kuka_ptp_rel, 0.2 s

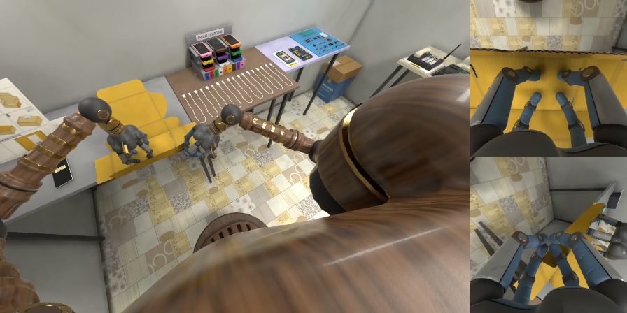R joints 69 44 -98 127 67 -67 21, 533 -7 854, 15 72 -67, 79 32 52, 11, tips 0 -16 179, 15 0 179, 0 15 179, -15 0 179. L joints 50 68 -89 109 69 -98 16, 635 208 842, 0 0 -100, -75 66 0, 54, tips 0 37 179, 36 0 179, 0 -37 180, -36 0 179. Torso joints 271. Base. Head -26 61. Camera 91 -30 1498, 44 -22 -87, -44 -90 0

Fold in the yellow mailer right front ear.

R: PTP_REL {A1 -6.20, A2 3.06, A3 5.38, A4 -2.39, A5 1.89, A6 -2.98, A7 1.81}
R: GRIP(11.8)
L: GRIP(57.6)
L: SET_thumb({thumb_x 0.0, thumb_y -1.4, thumb_z -0.1})
L: SET_middle({middle_x 0.0, middle_y 1.7, middle_z -0.1})
